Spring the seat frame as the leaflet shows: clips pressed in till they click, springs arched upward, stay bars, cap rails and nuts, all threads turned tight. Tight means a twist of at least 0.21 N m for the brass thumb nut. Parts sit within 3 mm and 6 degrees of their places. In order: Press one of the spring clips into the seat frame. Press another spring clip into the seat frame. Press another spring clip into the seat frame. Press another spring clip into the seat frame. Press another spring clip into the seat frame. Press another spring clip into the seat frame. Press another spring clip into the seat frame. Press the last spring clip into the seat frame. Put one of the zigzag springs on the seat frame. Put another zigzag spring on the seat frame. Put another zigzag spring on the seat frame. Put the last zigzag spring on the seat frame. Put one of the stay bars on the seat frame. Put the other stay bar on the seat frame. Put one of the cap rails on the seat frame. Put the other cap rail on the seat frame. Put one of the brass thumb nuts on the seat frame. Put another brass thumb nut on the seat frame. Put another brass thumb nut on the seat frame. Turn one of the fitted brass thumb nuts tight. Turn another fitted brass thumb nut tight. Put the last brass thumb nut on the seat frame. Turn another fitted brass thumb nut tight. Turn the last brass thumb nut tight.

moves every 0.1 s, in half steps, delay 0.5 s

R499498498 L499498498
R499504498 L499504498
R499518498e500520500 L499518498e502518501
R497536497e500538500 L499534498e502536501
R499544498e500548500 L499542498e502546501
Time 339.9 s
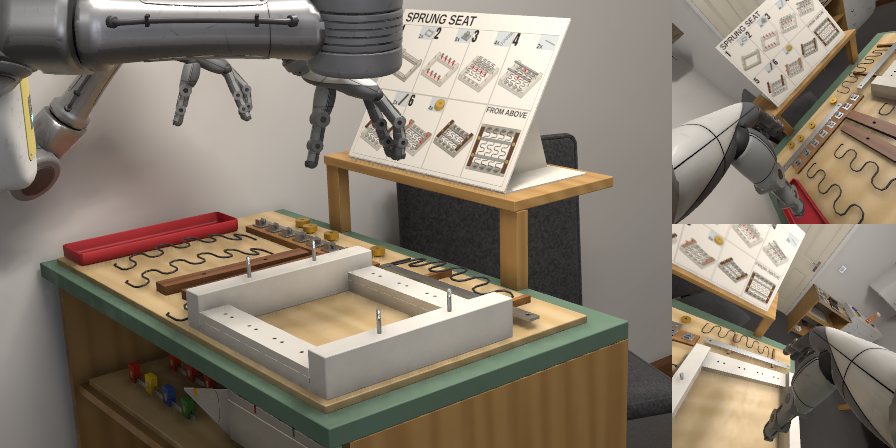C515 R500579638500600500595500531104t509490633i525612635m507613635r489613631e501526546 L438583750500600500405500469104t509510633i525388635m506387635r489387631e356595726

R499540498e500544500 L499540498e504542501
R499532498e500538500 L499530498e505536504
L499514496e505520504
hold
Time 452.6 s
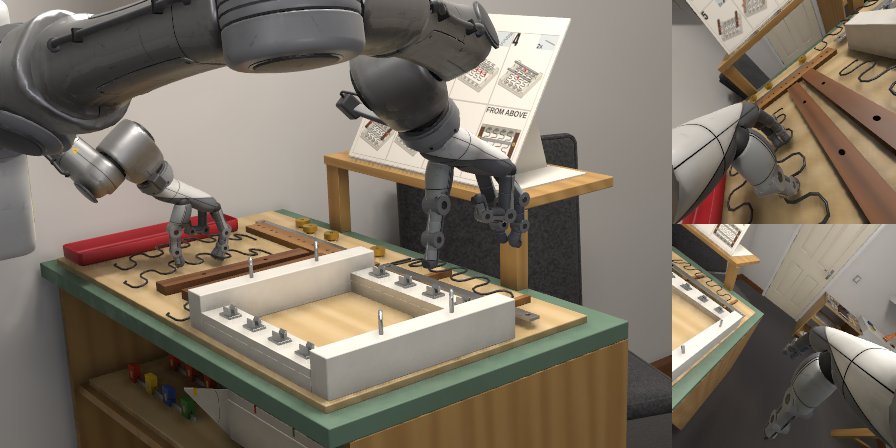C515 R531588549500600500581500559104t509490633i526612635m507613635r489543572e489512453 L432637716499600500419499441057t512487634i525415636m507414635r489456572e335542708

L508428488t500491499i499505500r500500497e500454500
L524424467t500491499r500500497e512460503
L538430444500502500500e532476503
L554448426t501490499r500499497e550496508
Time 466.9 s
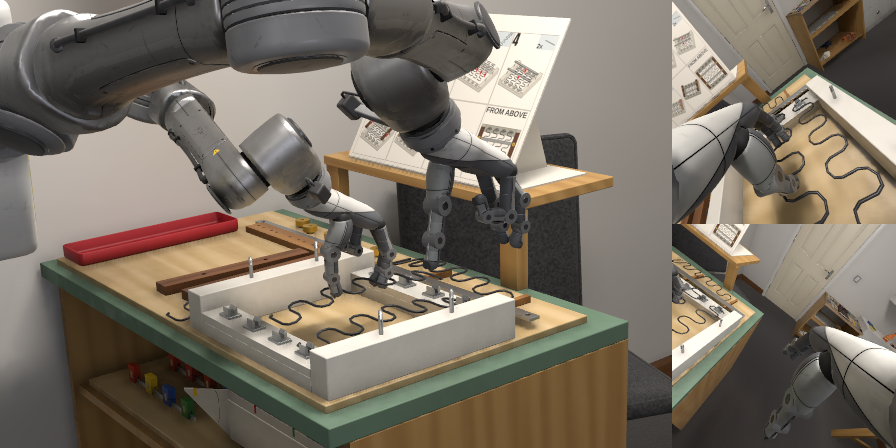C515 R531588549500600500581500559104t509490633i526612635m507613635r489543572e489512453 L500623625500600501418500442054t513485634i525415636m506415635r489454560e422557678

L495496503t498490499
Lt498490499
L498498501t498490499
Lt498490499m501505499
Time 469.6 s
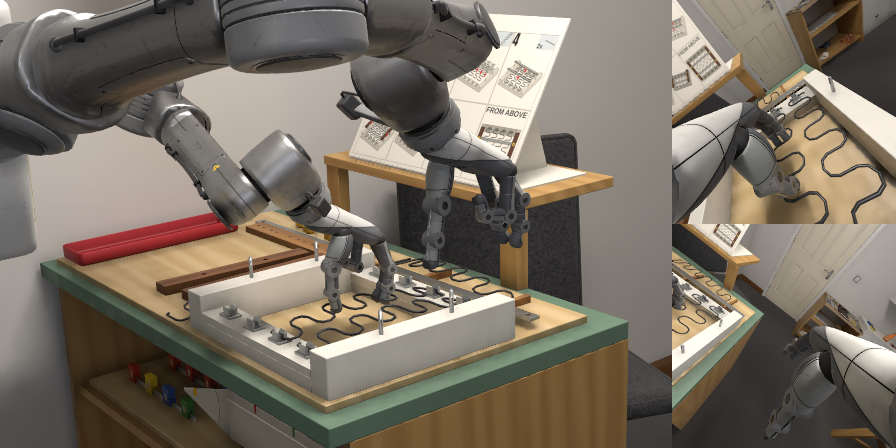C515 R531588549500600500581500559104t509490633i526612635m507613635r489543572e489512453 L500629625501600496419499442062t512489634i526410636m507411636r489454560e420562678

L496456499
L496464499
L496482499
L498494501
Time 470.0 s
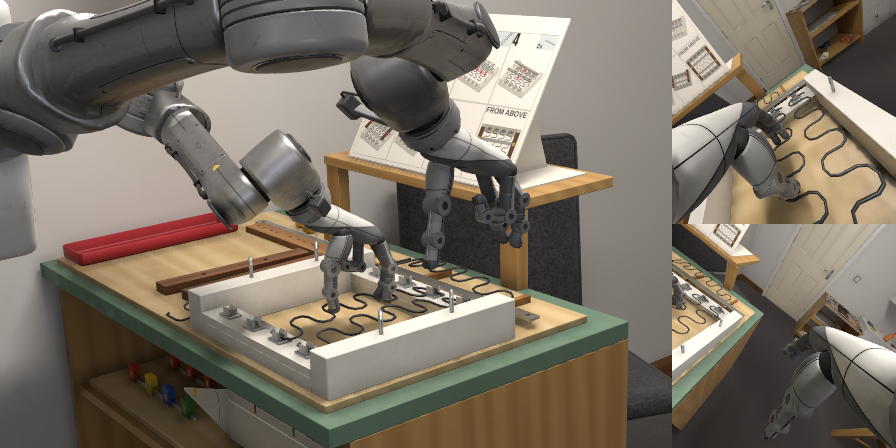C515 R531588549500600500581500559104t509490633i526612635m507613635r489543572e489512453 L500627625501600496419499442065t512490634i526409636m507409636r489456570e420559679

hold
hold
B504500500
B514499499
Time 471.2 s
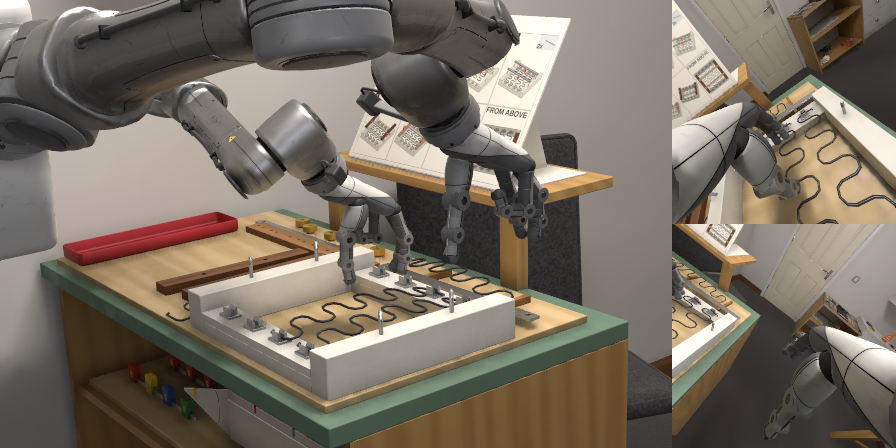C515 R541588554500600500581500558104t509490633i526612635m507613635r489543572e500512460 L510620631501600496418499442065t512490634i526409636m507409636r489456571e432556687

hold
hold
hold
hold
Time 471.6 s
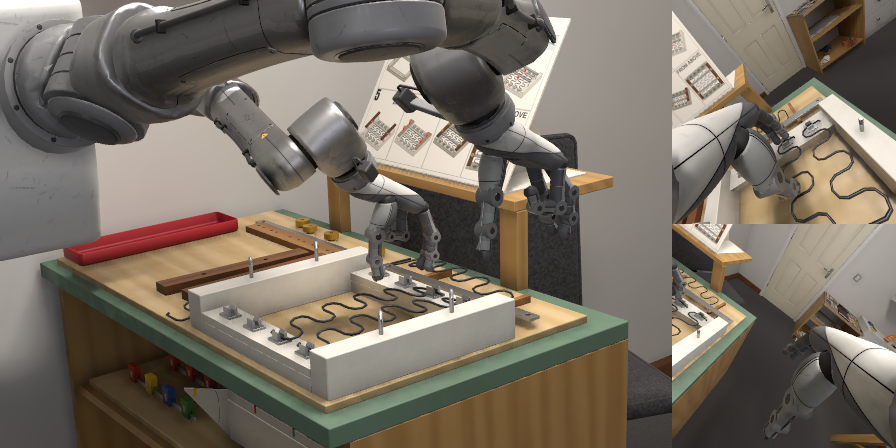C515 R545588556500600500582500558104t509490633i526612635m507613635r489543572e501511460 L515619633501600496418499443065t512490634i526409636m507409636r489456571e436556689

hold
L496496501500508500500
L500498506502518499500
L501498511504526499500
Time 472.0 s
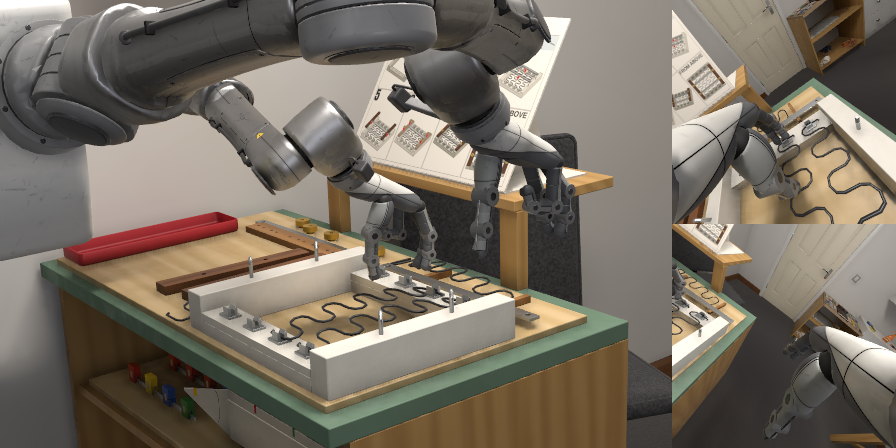C515 R545588556500600500582500558104t509490633i526612635m507613635r489543572e502512461 L515620633501600496418498443065t512490634i526409636m507409636r489456571e436556689

L502498515504534499500
L503498519502538499500
L503498526503538497500e475478528
L505500533505538497500
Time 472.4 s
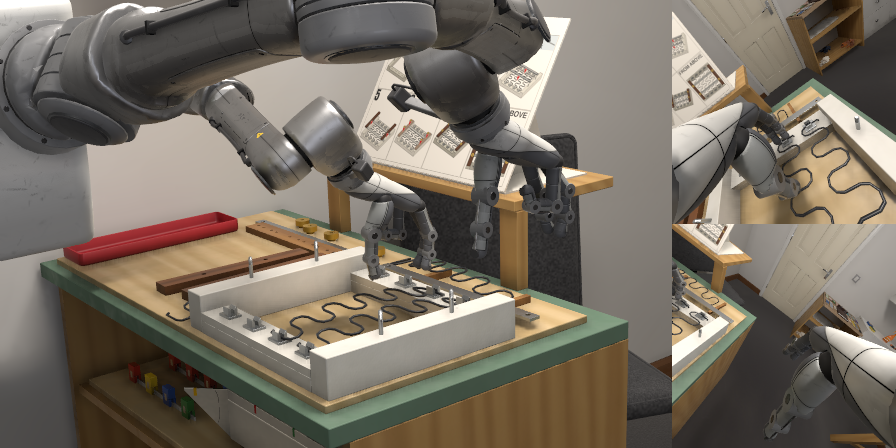C515 R545588556500600500582500558104t509490633i526612635m507613635r489543572e502512461 L515619633501600496416499446065t512490634i526409636m507409636r489456571e435555690

L508502540504538499500
L510506546502538499500
L511506551503538497500
L511508557505538497500
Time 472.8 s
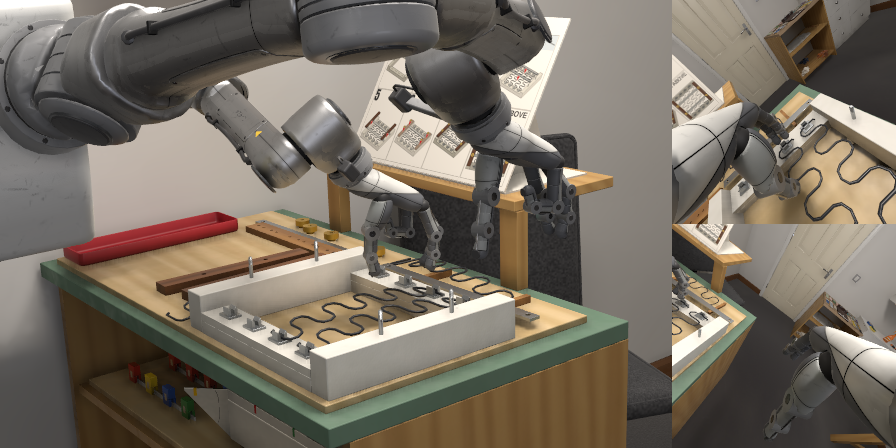C515 R545588556500600500582500558104t509490633i526612635m507613635r489543572e502512461 L516620637501600499405501468065t512490634i526409636m507409636r489456571e431552695

L514508560504538499500
L514508560504536499500e498458508
L513508556502536499500
L513508551502538499500
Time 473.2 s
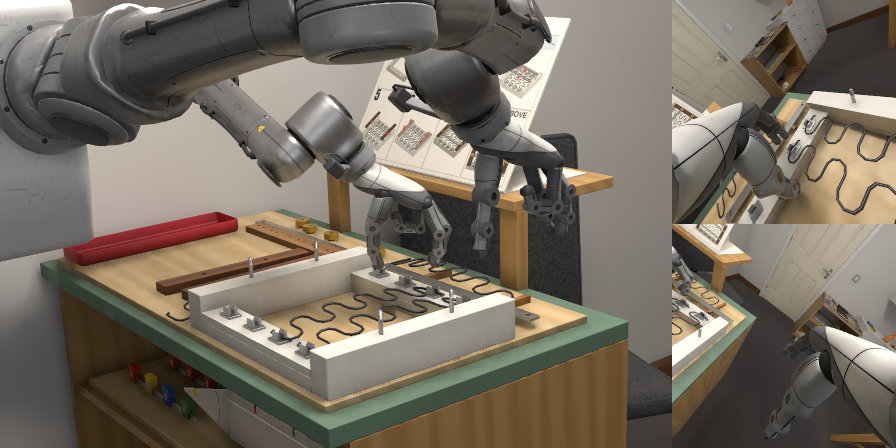C515 R545588556500600500582500558104t509490633i526612635m507613635r489543572e502512461 L518621645502600502400502496065t512490634i526409636m507409636r489456571e425547700

L510506544505536497500
L509504536505530497500
L505504526502524499500
L504508514500520500500e565416437
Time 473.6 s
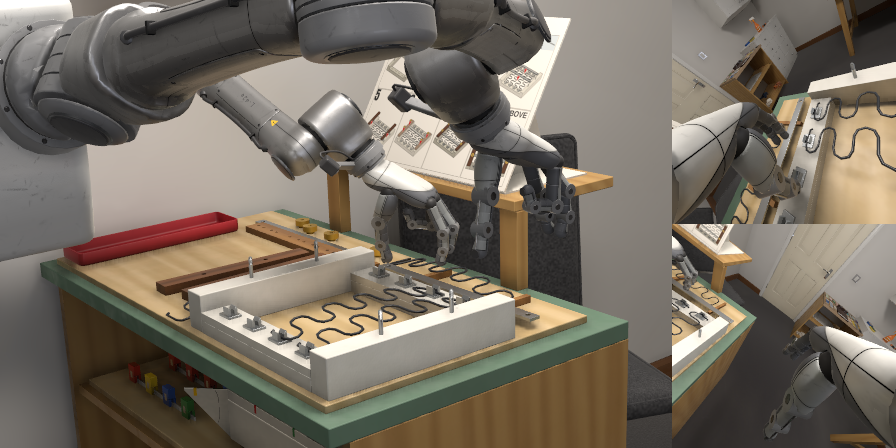C515 R545588556500600500582500558104t509490633i526612635m507613635r489543572e502512461 L522623657504600505403503523065t512490634i526409636m507409636r489456571e424539702

L507506519502520499500e594394394
L513498535505526497500e592422387
R498500499 L516494540507532496500e554484434
L508504531506538502500e518540486
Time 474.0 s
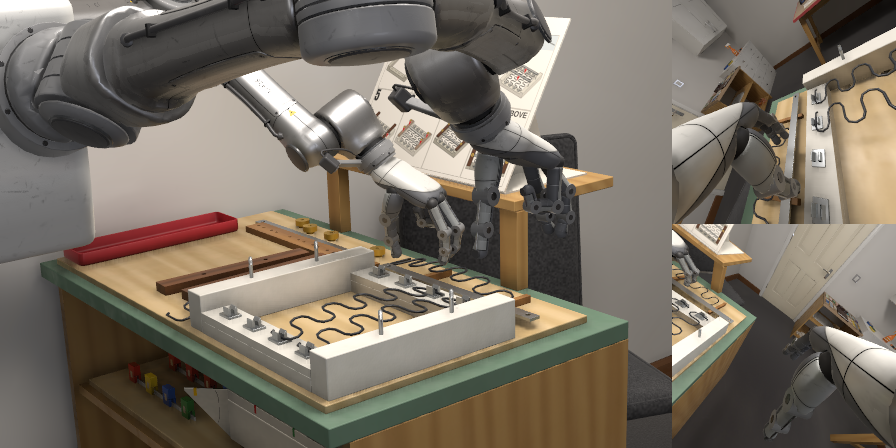C515 R545588556500600500582500558104t509490633i526612635m507613635r489543572e502512461 L525625666507600506411503546065t512490634i526409636m507409636r489456571e429528699

L505514535504538501500e504568509
L507514535504534501500e506576508
L514512533504528501500e508580500
Re505504504 L524512534502516501500e511586491
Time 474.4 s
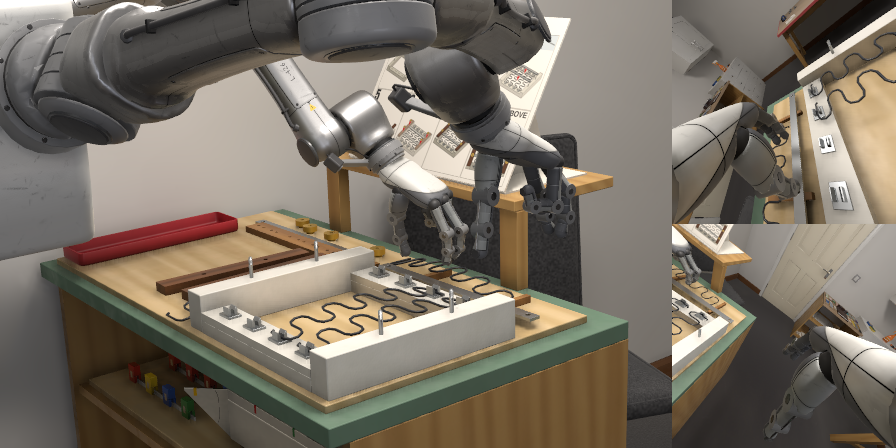C515 R545588556500600500582500558104t509490633i526612635m507613635r489543572e502511461 L528626672510599507421503561065t512490634i526409636m507409636r489456571e443514682

L526514532e510590486
L517508521e510562486
Le502528492
L496496501501500498500
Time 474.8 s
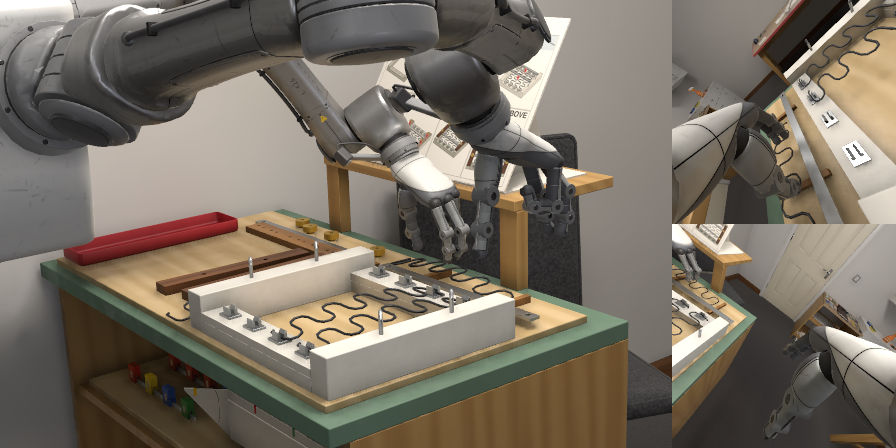C515 R545588557500600500582500558104t509490633i526612635m507613635r489543572e502512461 L531627679511599508440500580065t512490634i526409636m507409636r489456571e444527683

hold
L496502501
L496516499
L496528499e495550496
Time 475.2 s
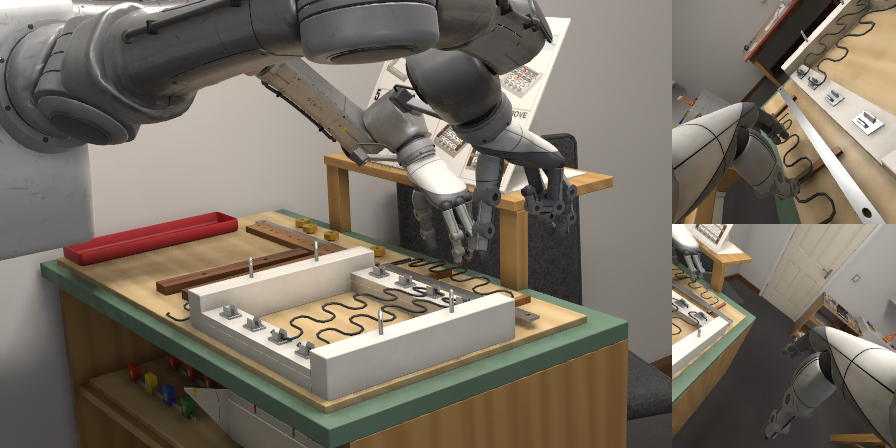C515 R545588556500600500582500558104t509490633i526612635m507613635r489543572e502512461 L536630684511599508444500583065t512490634i526409636m507409636r489456571e445538682

L496532499e495560496
L496530501501500498500e495558495
L497518497
hold
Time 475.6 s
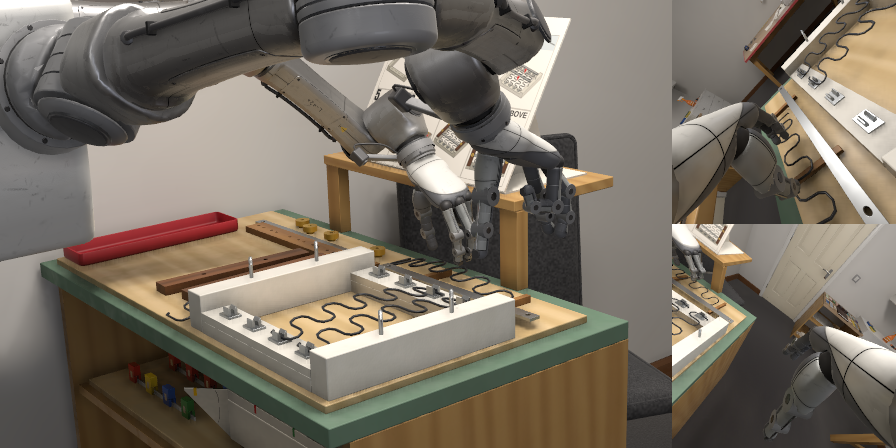C515 R545588556500600500582500558104t509490633i526612635m507613635r489543572e502512461 L536630684512599508444500583065t512490634i526409636m507409636r489456571e445539682

hold
Lt500498500m500502500
Lt501495500i500503500m500505500
Lm500505500
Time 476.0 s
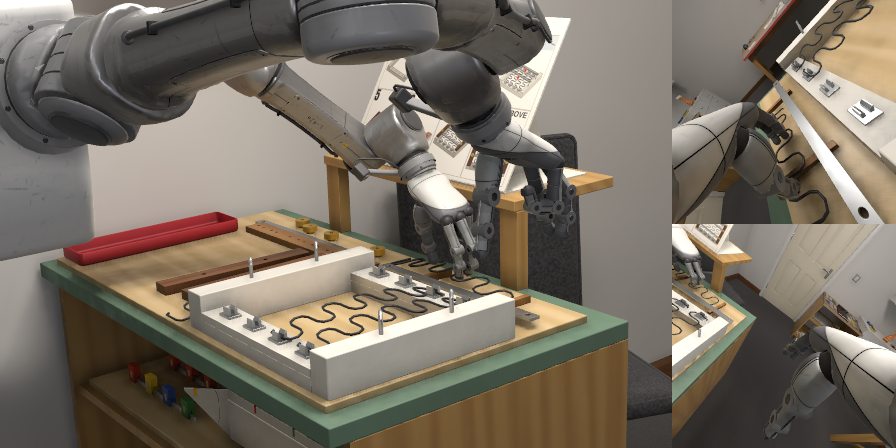C515 R545588556500600500582500558104t509490633i526612635m507613635r489543572e502512461 L536637684512599508444500583065t512490634i526409636m507409636r489456571e444548682

L494498500t501496500i500503500m500505500
Lt501496500i500504500m500505500
Lt500501500i500504500m500501500
Li500505500
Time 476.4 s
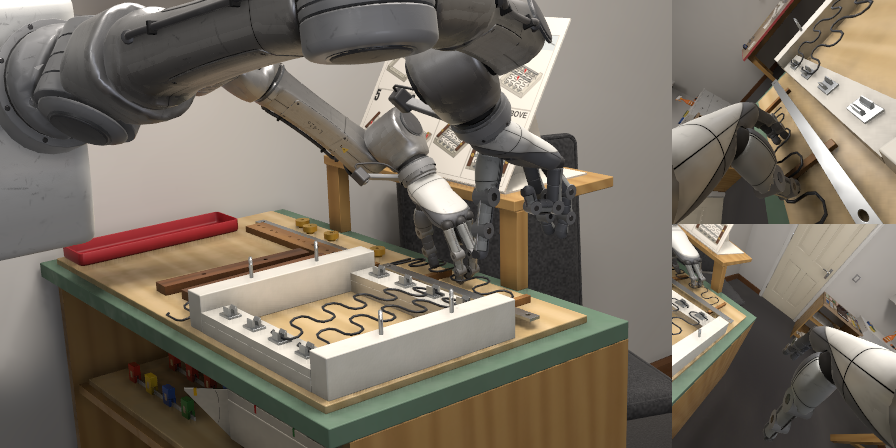C515 R545588556500600500582500558104t509490633i526612635m507613635r489543572e502512461 L536637684512599508444500583064t512489634i526409636m507410636r489456571e444548682

Li500506500
Lt500497500i500501499m500502499
Lt501491499i500501499m500504499r500500499
Lt501487499i499502499m500505499r500500497
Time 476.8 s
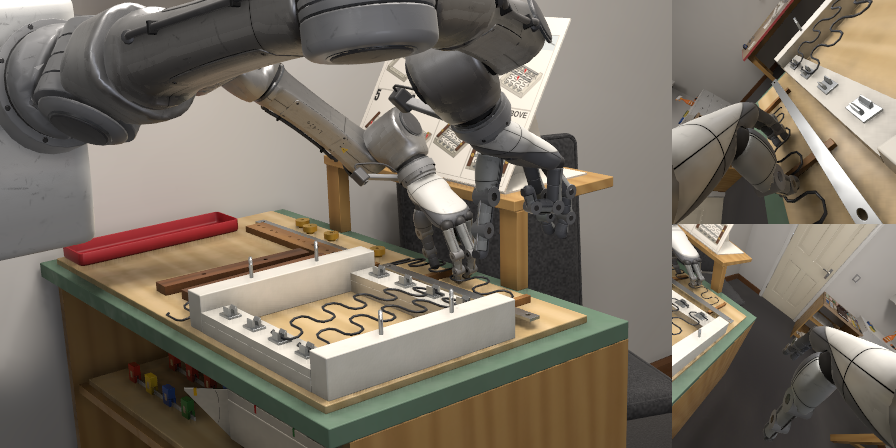C515 R545588556500600500582500558104t509490633i526612635m507613635r489543572e502512461 L536638684512599508444500583056t513486634i526413636m507414636r489456571e444548682

Lt501489499i499504500
L496492499t500490499i499505500m500506499r500500497
L496476499t500491499r500500497
L492458498t500491499r500500497
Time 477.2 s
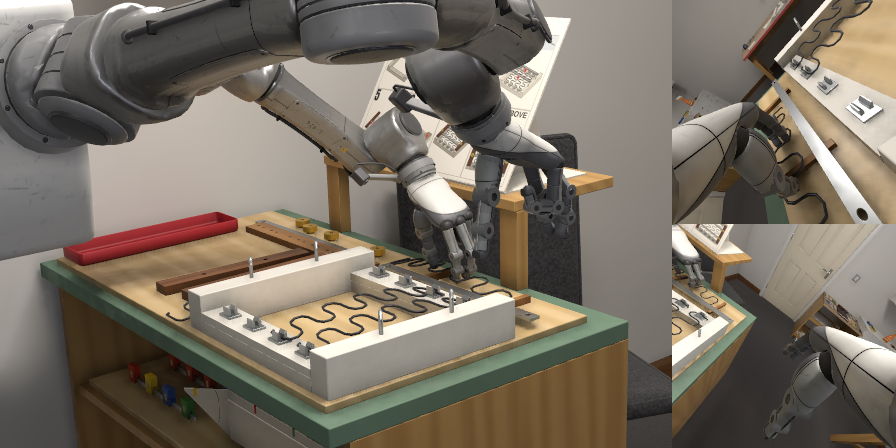C515 R545588556500600500582500558104t509490633i526612635m507613635r489543572e502512461 L536638684512599508444500583056t512487634i526416636m507415635r489456571e444548682

L480444490t500491499r500500497
L465438478t500490499r500499497
L446432462t500490499r500499497
L433430450t500490499r500499497
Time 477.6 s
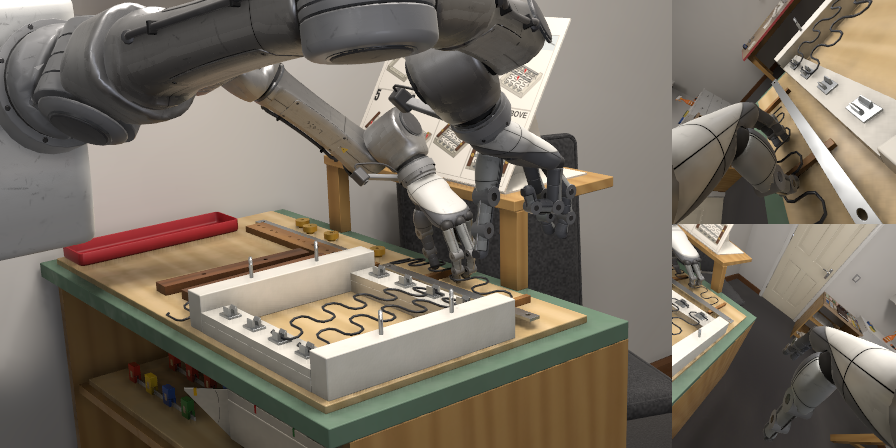C515 R545588556500600500582500558104t509490633i526612635m507613635r489543572e502512461 L536637684512599508444500583053t513485634i525416636m507415635r489456567e444546682

L427436442t500490499r500499498
L431450441498494501500t500490499
L448470454498480501500t500490499r500498499
L465484469498468501500t500490499i500504499
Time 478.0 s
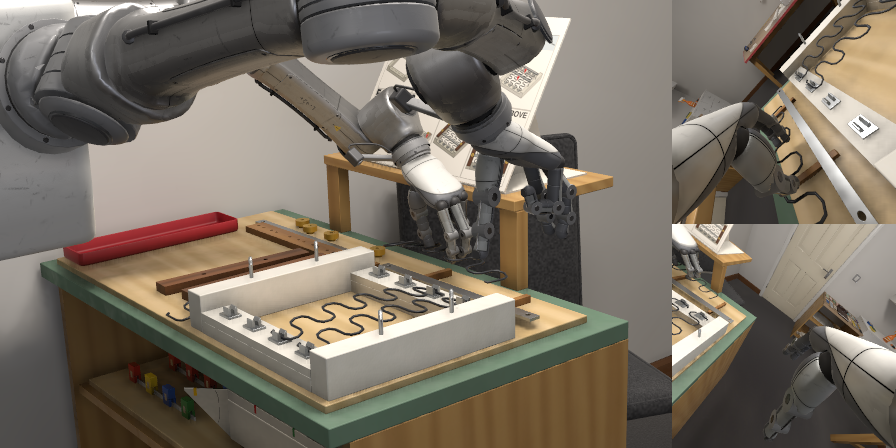C515 R545588556500600500582500558104t509490633i526612635m507613635r489543572e502512461 L532626681512599509444500583053t513485634i525416636m507415635r489456563e439527690

L475490476498464501500t500490499
L477492479498464501500t500490499
L475494478500462500500t500490499i500503500
L475494478500462500500t500490499
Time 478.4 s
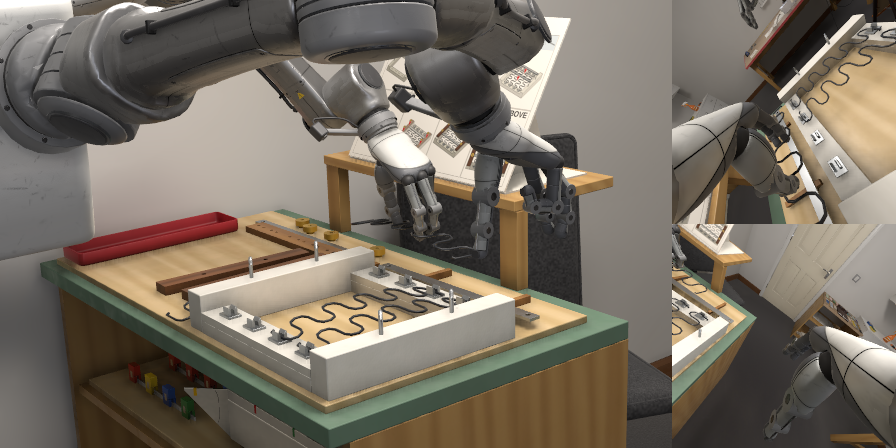C515 R545588556500600500582500558104t509490633i526612635m507613635r489543572e502512461 L518614669512599509441500580053t513485634i525416636m507415635r489454561e429511696

L476496475500462500500t500490499
L476498475500462500500t500490499
L475500476500462500500t500490499
L476502475500464500500t500490499
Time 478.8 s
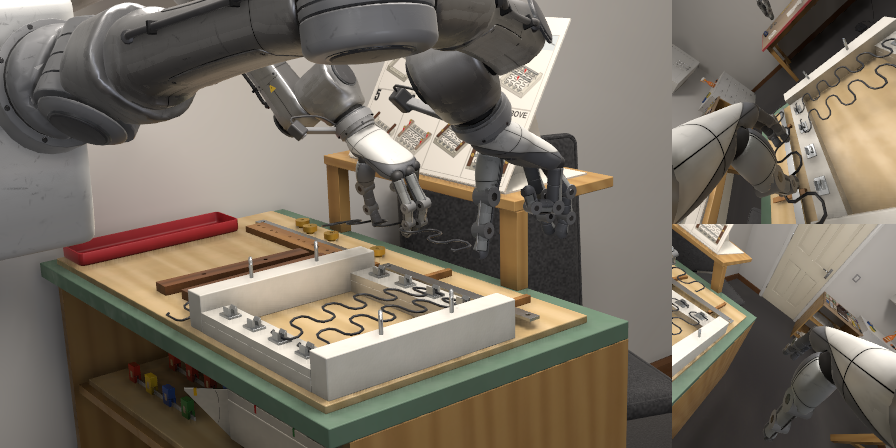C515 R545588556500600500582500558104t509490633i526612635m507613635r489543572e502512461 L513612664509599511422500562053t513485634i525417635m507415635r489453560e425507698

L473504472500464500500t500490499e512508493
L469506469500462500500t500490499e518508488
L466508466500462500500t500490499e526512482
L465510461500462500500t500490499m499506499e531514480
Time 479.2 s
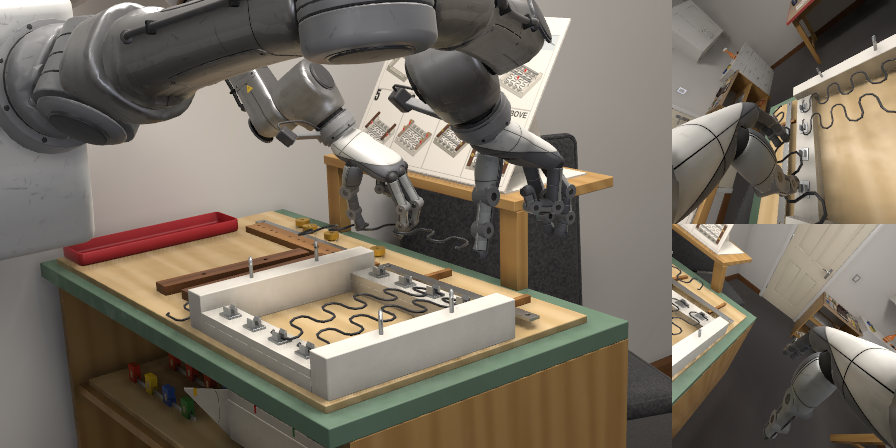C515 R545588556500600500582500558104t509490633i526612635m507613635r489543572e502512461 L508612659505599513407500537053t513485634i526416635m507415635r489453560e424507699

L467510464500462500500t500490499e534514476
L470512467500462500500t500490499
L473512472502464501500t500490499
L475512472502464501500t500490499
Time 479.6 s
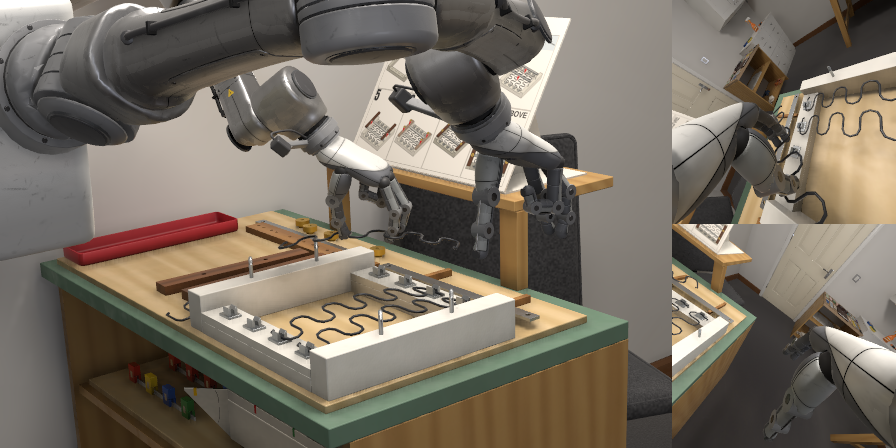C515 R545588556500600500582500558104t509490633i526612635m507613635r489543572e502512461 L503613653502599513401500510053t513485634i526416635m507415635r489453560e426508697

L478510475500462500500t499490499e539516465
L479512479500462500500t499490499
L482512482500462500500t499490499
L485514486500466500500t499490499
